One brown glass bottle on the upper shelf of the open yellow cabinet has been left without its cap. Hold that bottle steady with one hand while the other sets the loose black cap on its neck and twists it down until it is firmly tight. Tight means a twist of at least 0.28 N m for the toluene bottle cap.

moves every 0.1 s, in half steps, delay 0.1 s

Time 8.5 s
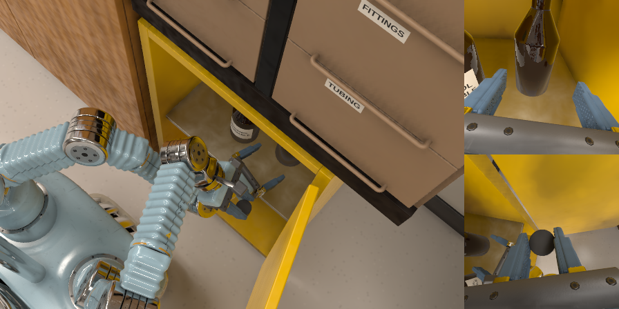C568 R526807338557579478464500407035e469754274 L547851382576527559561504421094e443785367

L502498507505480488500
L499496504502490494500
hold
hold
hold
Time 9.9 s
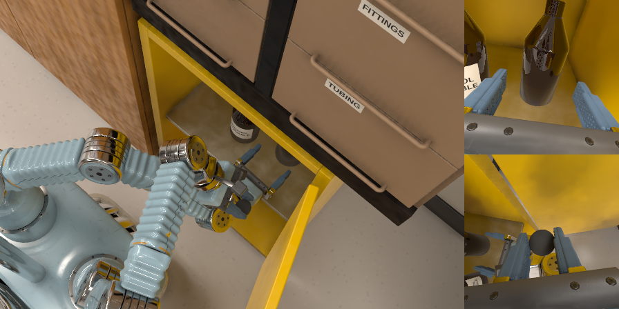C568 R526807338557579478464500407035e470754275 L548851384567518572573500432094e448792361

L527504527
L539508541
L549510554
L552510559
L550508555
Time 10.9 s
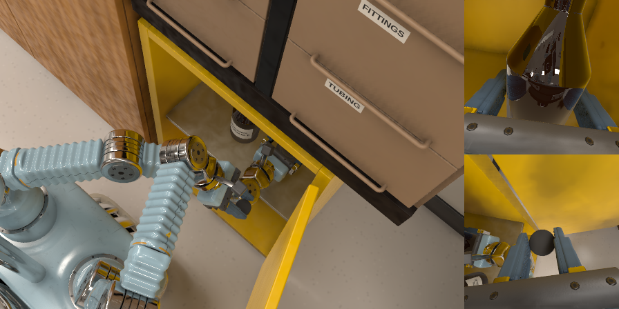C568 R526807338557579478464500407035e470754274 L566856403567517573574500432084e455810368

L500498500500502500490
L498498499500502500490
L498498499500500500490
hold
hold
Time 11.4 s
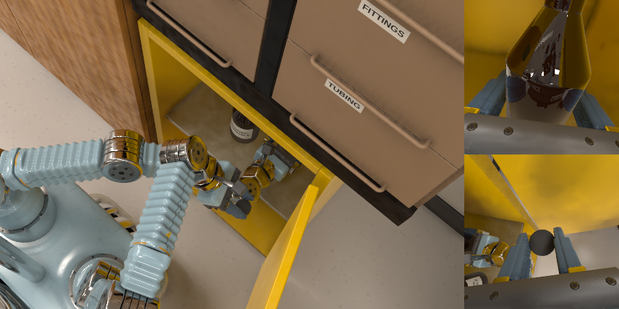C568 R526807338557579478464500407035e470754275 L566856403567517572573500432084e455811369

hold
hold
L495490496
L491484492500502500500
L480474483500506500500
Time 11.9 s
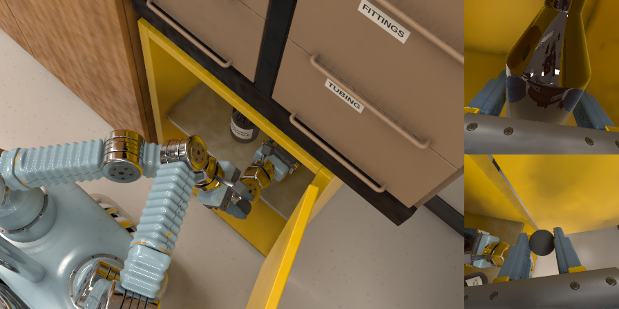C568 R526807338557579478464500407035e470754275 L566856402567517572573500432084e455811368

L469468474500510497500e478440495
L454474459500516497500
L441484448500524500500
L428490437500530500500
L417494431500534500500
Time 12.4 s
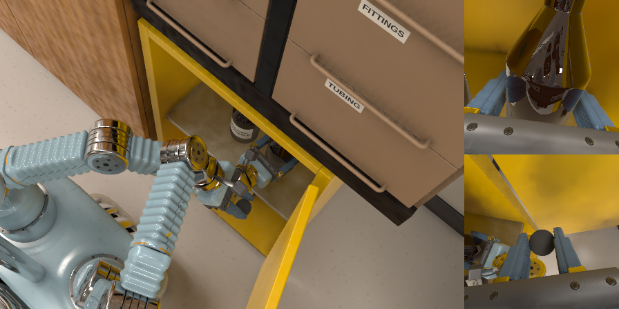C568 R526807338557579478464500407035e469754274 L556852393577517562563500422084e449795368

R498498506 L414494425500536500500
R496500515 L412492424500536500500
R491502529 L412494424501536498500e457448511
R487506541 L414494425501536498500
R485510552 L418494429500534500500e467468527
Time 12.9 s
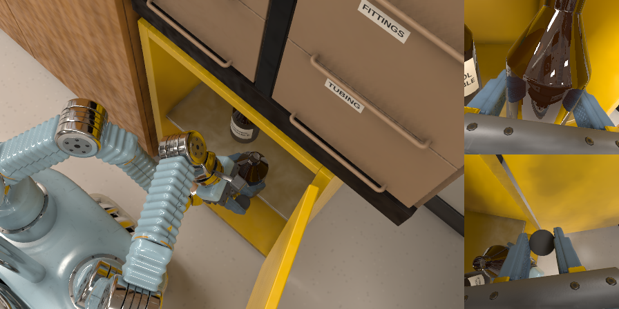C568 R525808342557579478464500407035e471753277 L535852375592517536536500407084e437778372

R484514557 L429494438500530500500e474480538
R485520552 L443494450501524498500e481490539
R487526541 L454494459500520497500e486498535
R490522528 L469492472500514497500e491500526
R493514518 L480494483500510500500e494498513
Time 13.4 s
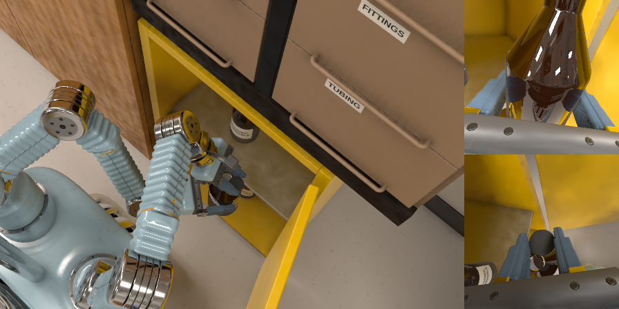C568 R522813354557579478464500407035e475753289 L519851361597517515515500401084e431773379

L491494492
hold
hold
R488504505507500495500 L500494500500500497500
R475510511514500493500
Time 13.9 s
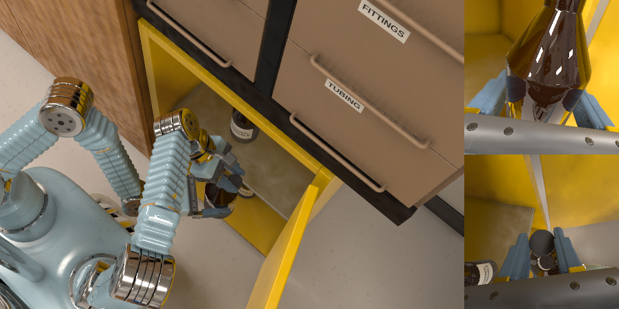C568 R521815356557579478464501407035e476753291 L518851360598518512512500401084e430773381

R464512512520500491500
R461512509522498492500
R472510503519500493500
R487510500514500496500
R497508500508494496500
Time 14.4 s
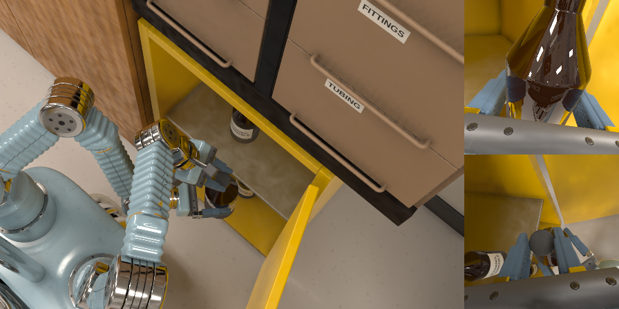C568 R514819358563577491465518408035e473752286 L518851360598517512512500401084e430773381

R499506502503488497500
R500504503498480496500
R502500507497476495500
R502500510494470495500
R502500510490468497500
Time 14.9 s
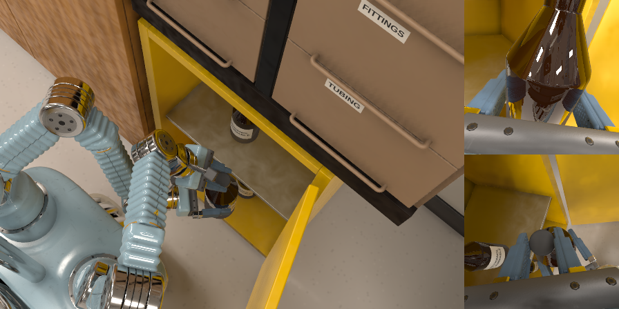C568 R515820359566575501479519404035e472752282 L518852360598517512512499401084e430773381

R502498507484466500500
R499498504479466503500
R497498503478466505500
R497500503479468506500
R497502500488474505500
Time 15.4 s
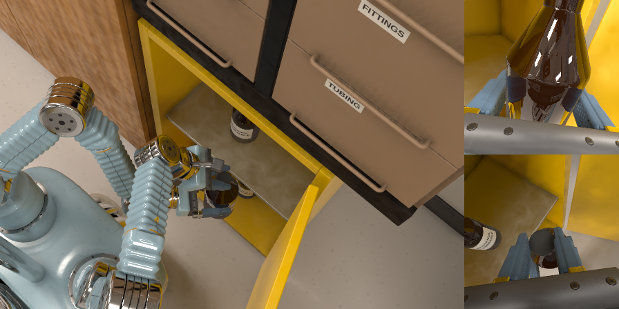C568 R515821360563577507507504400035e471753279 L518851360598517512512499401084e430773381

R496502499496482502500
R496502499500490500500
hold
R497498500
hold
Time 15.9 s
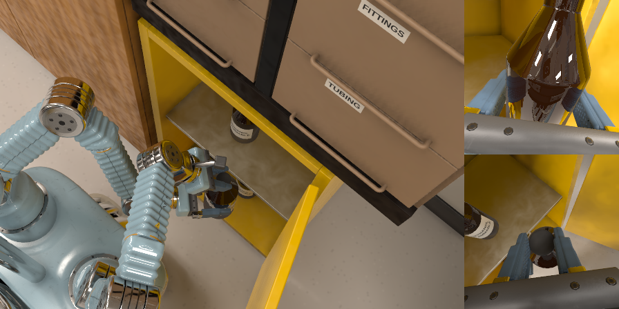C568 R515822360561579511518500402035e470753277 L518851360598516512512499401084e430773381

hold
R498500499
R498504499
R497504500
R497502500500502500500
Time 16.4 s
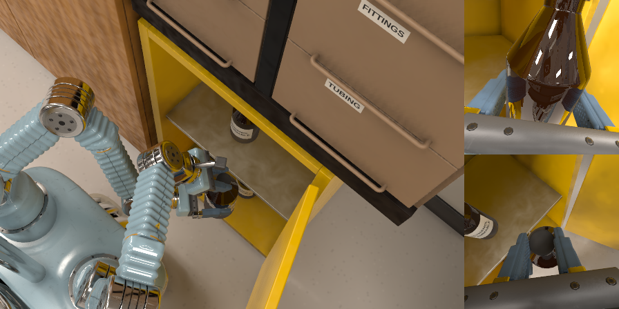C568 R515823360561579511518500402035e470753277 L518852360598517512512500401084e430773381

R497500500501512498500
R498500499501526498500
R498500499500536500500
R498500499500536500517
R497500500501524498500
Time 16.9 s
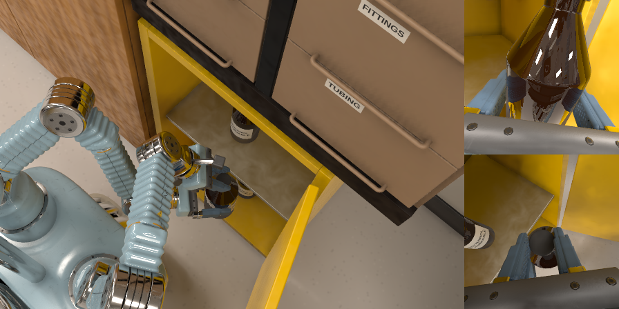C568 R515823359562578500501500400036e472752282 L518852360598517512512500401084e430773381

hold
hold
R498496499500500503500
R498498499503502518500
R498500499506506536500
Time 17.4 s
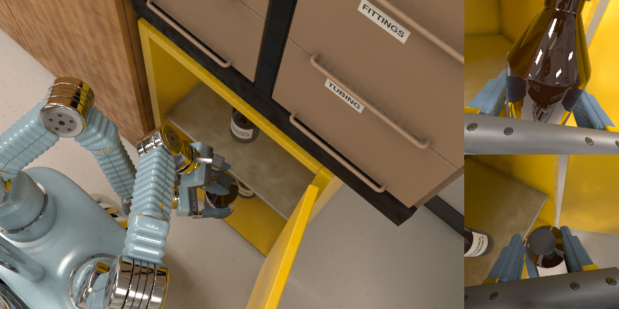C568 R515823359561579496493500400052e473752286 L518851360598517512512500401084e430773381

R497506497509512565500
R493510499512514586500
R492510504511514580500
R492506504507510558460
R493502502503504531460
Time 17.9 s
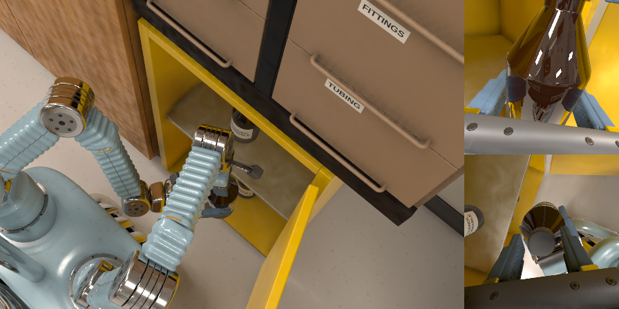C568 R514826359509600499483501402050e477753287 L518851360598517512512500401084e430773381

R497500500501502511460
R497498500502500501490
R497498500500504500490
R497500500500522500490
R497500500500544500500
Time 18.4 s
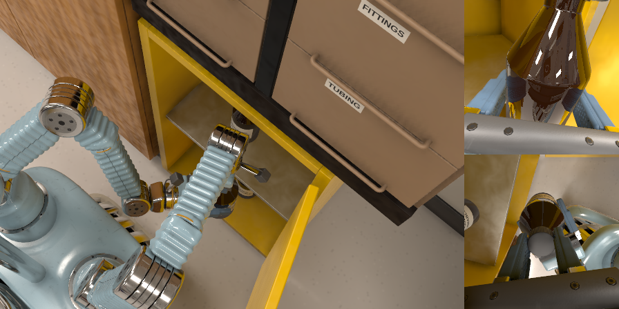C568 R514826360501600500479500402035e479754289 L518852360598517512512500401084e430773381

R497500500502574501500
R497500500503596500500
R497500500503608500500
R497500500503612500500
R499500502503612500500
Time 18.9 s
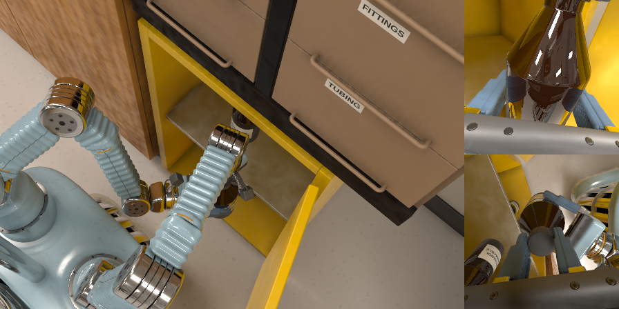C568 R514826359500600499421500439035e479754289 L518852360598517512512501401084e430773381

R499500502501612498500
R499500502503612497500
R499500502503614497500
R499500502503612497500
R499500502503612497500
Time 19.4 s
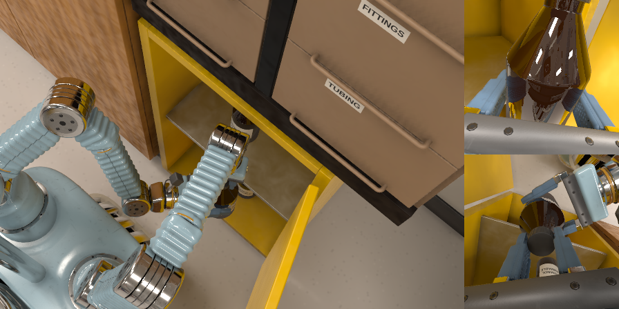C568 R514827359500600499404500529035e479754289 L518851360598516512512500401084e430773381

R499500502503612497500
R500500500503614497500
R499500502501614498500
R497500500501612498500
R497500500501612498500
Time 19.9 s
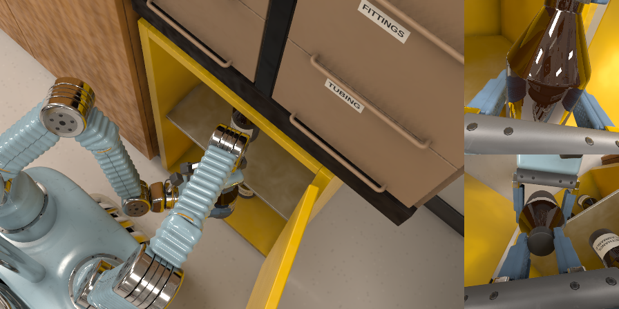C568 R514827360499600499469500595035e478754289 L518851360598516512512499401084e430773381

R497500500503612497500
R499500502503612497500
R499500502501612498500
R499500502501614498500
R499500502503610497500
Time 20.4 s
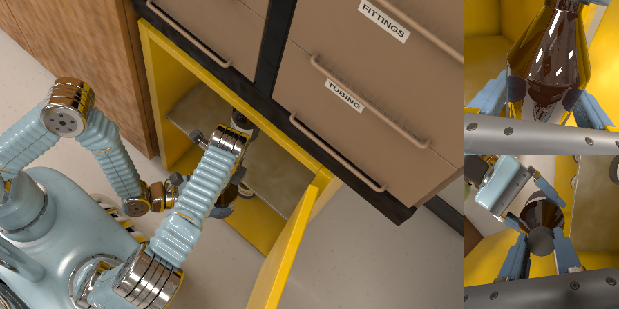C568 R514827359499600499558501581035e478754290 L518852360598516512512500401084e430773381

R499500502503592497500
R499500502503574497500
R499500502503564497500
R499500502503560497500
R499500502503560497500
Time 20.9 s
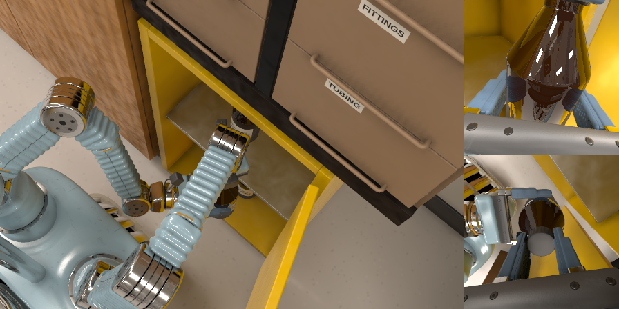C568 R514827359499600499597501525035e478754290 L518851360598516511512499401084e430773381

R499500502501558498500
R499500502500540497500
hold
hold
hold
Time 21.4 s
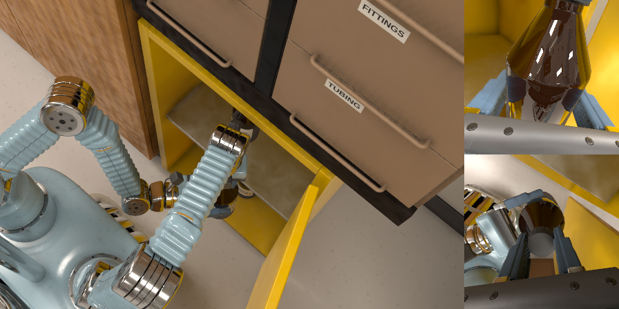C568 R514827360499600499600501496035e478754290 L518852360598516510511499401084e430773381

R500500500501504498517
hold
hold
R497496500
R497490500
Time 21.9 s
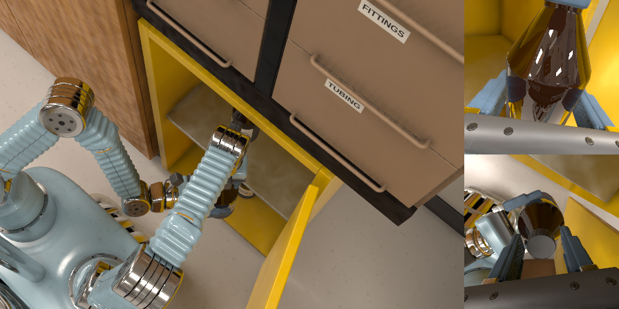C568 R514828360500600500600500494052e478754290 L518851360598517512512500401084e430773381

R497482500
R498468496503500497500 L500496503500498500500
R501454490504496493500 L506496508500496500500
R503450474509486486500 L517494517501492498500
R507462457514474477500 L529494527501486498500
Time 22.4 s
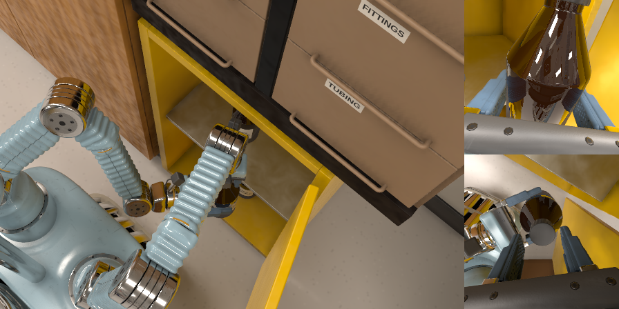C568 R514821358503600502600497496052e477753287 L519851361598517514514500401084e430773381

R509474442520466470500 L546494541500480500500
R510478438521462465500 L560496553498474499500
R506480443520466470500 L573494566498468499500e530530486
R506482453516472474500e466532409 L582496574501464498500e538538480
R504488464513478482500 L586494577501462498500e541544479
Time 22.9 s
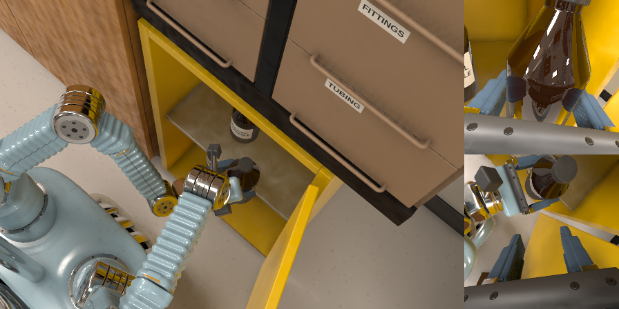C568 R517816345524595522594472521052e467756263 L534851373593517534534500406084e435778379

R502490478507486488500 L587494580500462500500e547554482
R500494487504492493500 L585494579498462499500e547562482
L584492578500464497500e549574481
L576494568500466497500
L568492562501470498500
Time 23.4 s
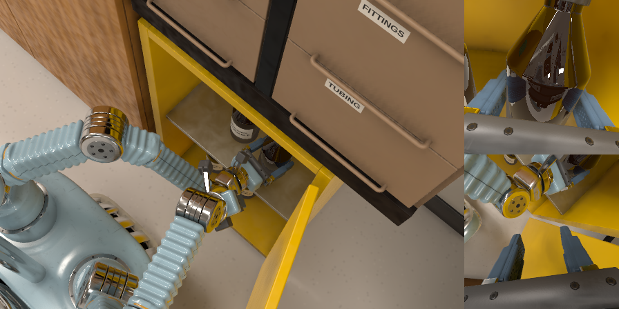C568 R517814341529591529589463528052e463761253 L555851393577516561562500422084e447792374

L551498548500476500500
L536508535500486500500
L520514522501494498500
L511514515501498498500
L505508507
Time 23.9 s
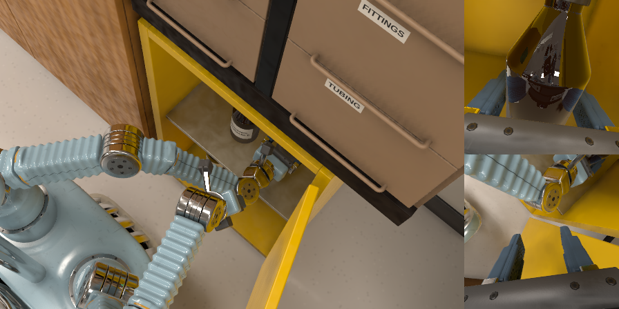C568 R517814341529591529589463528052e463761253 L566854402567516572573500432084e455809371

hold
hold
hold
hold
hold
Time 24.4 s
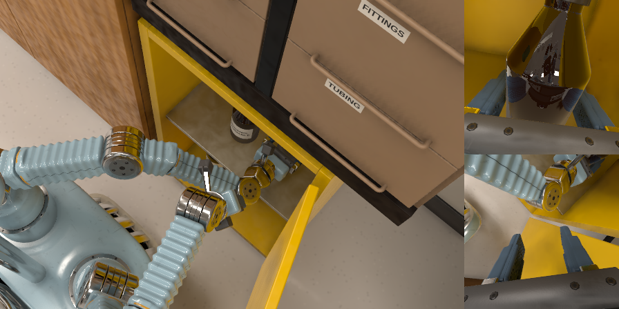C568 R517814341529591529589463528052e463761253 L566855403567516572573500432084e455812371

L497494500
hold
hold
L497496500500500500511
hold
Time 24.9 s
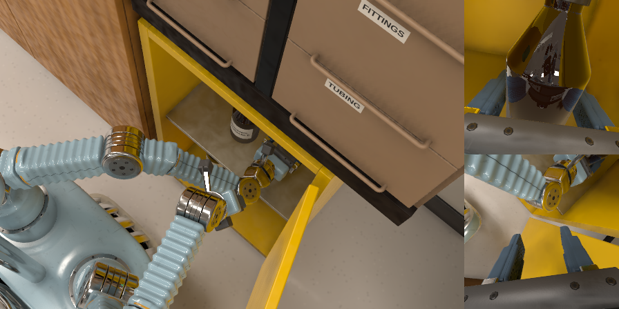C568 R517814341529591529589463528052e463761253 L566855403567516572573500432084e455812371

hold
R498496499
L495498496
L487496487
L473492473
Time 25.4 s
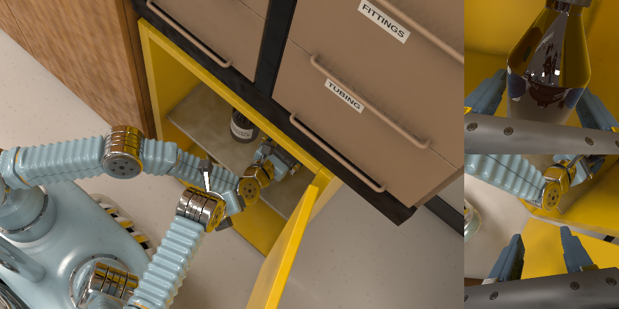C568 R517814340529591529589463528052e463761253 L566855402567516572573500432094e455811371

L455490454
L439488436
L428488421
L425488419e479446466
L429490425e480454465
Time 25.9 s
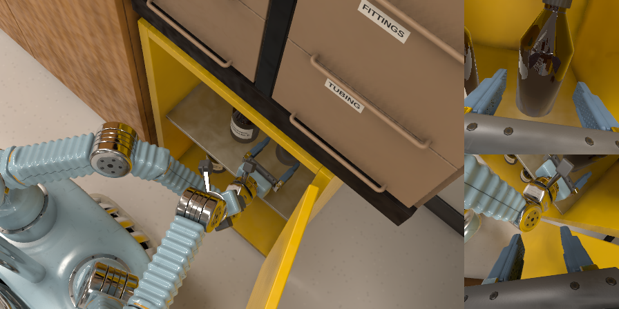C568 R517814340529591529589463528052e463761253 L553854388568516572573500432094e451800368

L444492443
L462494461
L477496478
hold
hold
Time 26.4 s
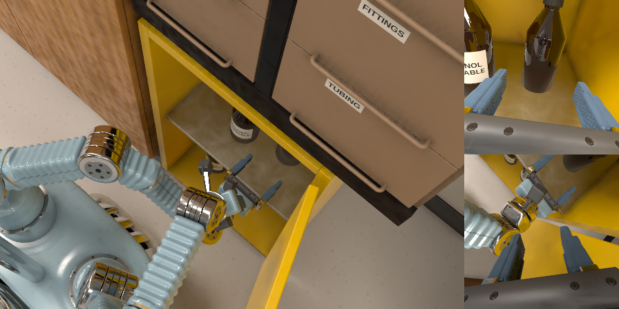C568 R517814340529591529589463528052e463761253 L543853377567516572573500432094e448792363

hold
hold
hold
hold
hold
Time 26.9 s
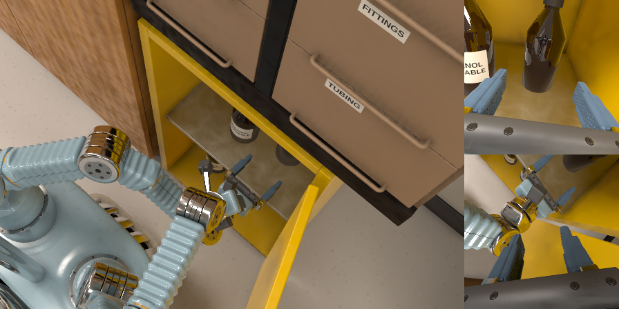C568 R517814340529591529589463528052e463761253 L543853377567516572573500432094e448792363

hold
hold
hold
hold
hold
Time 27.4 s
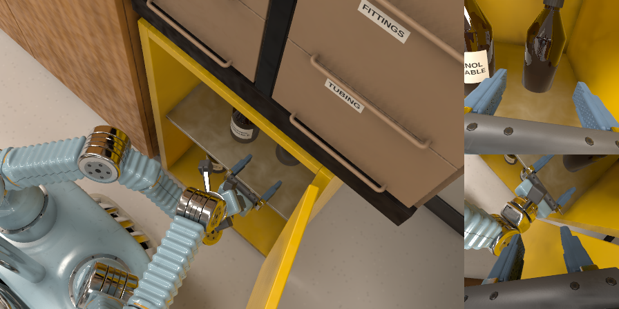C568 R517814340529591529589463528052e463761253 L543853377567516572573500432094e448792363

done
